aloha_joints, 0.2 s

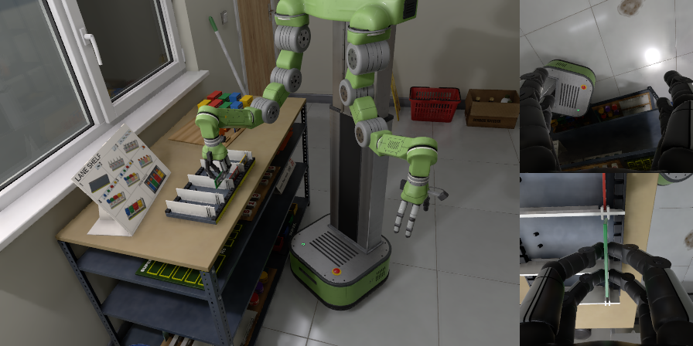R joints -13 21 28 65 116 152 3, 573 -86 122, -1 0 -100, -58 82 0, 0, tips 18 -7 146, 18 7 146, -18 7 146, -18 -7 146. L joints 69 -25 63 75 121 147 -113, 213 529 89, 0 0 -100, 97 26 0, 126, tips 18 74 147, 18 -74 147, -18 -74 147, -18 74 147. Torso joints 755. Base. Camera 1091 1064 957, -43 -71 -56, -81 58 -10
[1.196, -0.443, 1.098, 1.308, 2.107, 2.568, -1.969, 1.00, 0.018, 0.074, 0.147, 0.018, -0.074, 0.147, -0.018, -0.074, 0.147, -0.018, 0.074, 0.147, -0.221, 0.367, 0.490, 1.137, 2.026, 2.661, 0.060, 0.00, 0.018, -0.007, 0.146, 0.018, 0.007, 0.146, -0.018, 0.007, 0.146, -0.018, -0.007, 0.146, 0.755, 0.000, 0.000, 0.000]

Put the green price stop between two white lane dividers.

[1.196, -0.445, 1.100, 1.307, 2.106, 2.570, -1.970, 1.00, 0.018, 0.074, 0.147, 0.018, -0.074, 0.147, -0.018, -0.074, 0.147, -0.018, 0.074, 0.147, -0.220, 0.361, 0.476, 1.136, 2.078, 2.600, 0.111, 0.00, 0.018, 0.007, 0.139, 0.017, -0.015, 0.134, -0.019, -0.015, 0.133, -0.019, 0.014, 0.134, 0.754, 0.000, 0.000, 0.000]
